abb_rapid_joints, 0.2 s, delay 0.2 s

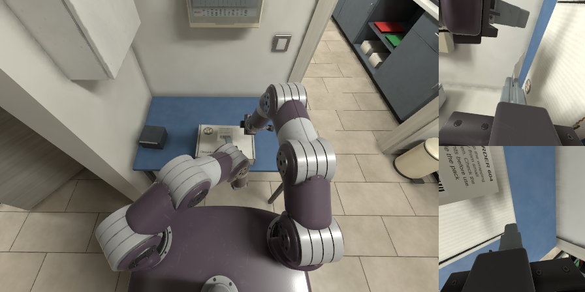R joints -5 55 20 84 0 -14 -84, 610 -138 151, 57 5 -82, 82 -2 57, 0. L joints -49 71 39 62 59 -80 -96, 518 -45 154, 98 16 -10, -10 -2 -99, 0. Torso joints 833. Base. Head 0 58. Camera 13 -1 915, 53 0 -85, 0 -100 0
T_ROB_R: MoveAbsJ [-5.3,54.9,19.9,83.9,0.2,-13.5,-84.4], vmax, fine, tool0;
T_ROB_R: g_MoveTo 0.0;
T_ROB_L: MoveAbsJ [-48.7,71.2,38.6,62.4,59.0,-80.3,-96.2], vmax, fine, tool0;
T_ROB_L: g_MoveTo 0.3;
Set_torso [833.1];
Set_base [0.0,0.0,0.0];
Set_head [0.0,58.0];

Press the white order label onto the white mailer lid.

T_ROB_R: MoveAbsJ [-7.3,55.3,19.4,83.1,3.1,-12.1,-85.3], vmax, fine, tool0;
T_ROB_L: MoveAbsJ [-48.3,73.5,37.4,60.4,58.8,-78.6,-96.7], vmax, fine, tool0;
T_ROB_L: g_MoveTo 0.2;
